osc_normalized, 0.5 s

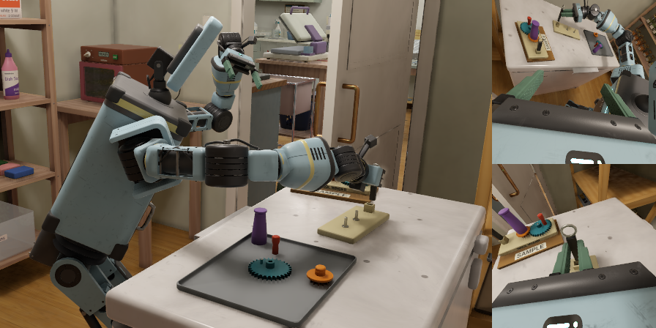R 691 -303 114, 64 65 -42, 71 -70 1, 15. L 402 187 320, 18 -82 -54, -85 -40 33, 110. Base. Camera 116 -1693 563, 15 95 -27, 99 -15 4

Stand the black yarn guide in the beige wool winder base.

[-0.033, 0.007, -0.082, 0.000, 0.000, 0.000, 1.00, 0.000, 0.000, 0.000, 0.000, 0.000, 0.000, -1.00, 0.000, 0.000, 0.000]
